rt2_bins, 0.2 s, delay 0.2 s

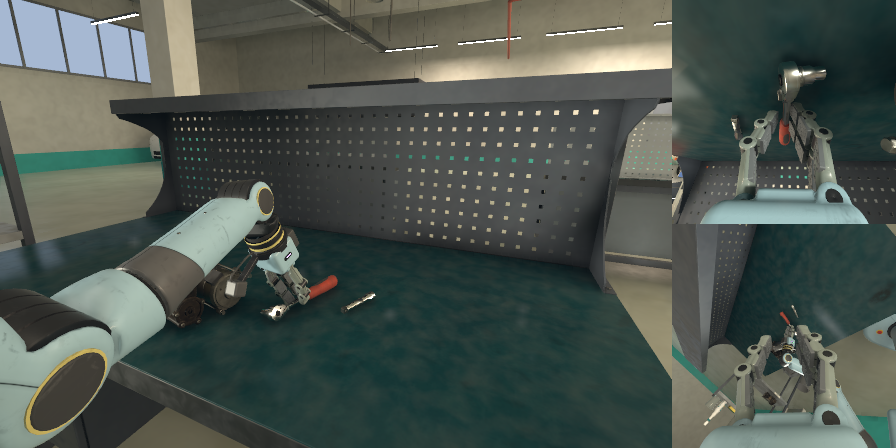R 689 -25 510, 31 40 -86, -67 -55 -49, 34. L 667 367 25, 46 -9 -88, 19 98 -1, 17. Head 26 16. Camera 160 41 338, 87 42 -27, 44 -90 0

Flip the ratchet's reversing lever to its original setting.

0 128 128 128 128 128 128 172 123 130 131 133 151 128 214 128 128
